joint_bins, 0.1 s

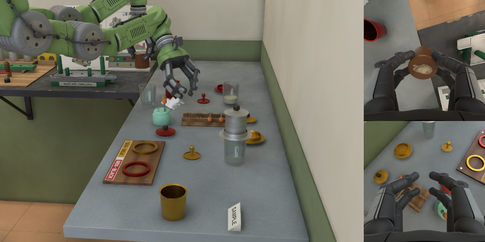R joints -36 31 31 37 79 144 -44, 582 -38 113, 18 -68 -72, -98 -21 -4, 18, tips 19 -17 146, 18 17 147, -18 17 147, -18 -17 147. L joints 22 9 63 43 116 153 53, 536 382 131, 0 -1 -100, -77 64 0, 30, tips 18 21 146, 18 -26 146, -18 -33 145, -18 28 146. Torso joints 738. Base. Camera 205 -1190 504, 28 89 -37, 95 -30 -1

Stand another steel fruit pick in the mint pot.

139 133 122 135 148 128 137 37 128 128 128 128 128 128 128 128 128 128 128 128 128 128 128 128 128 128 128 30 128 128 128 128 128 128 128 128 128 128 128 128 128 128 128 128
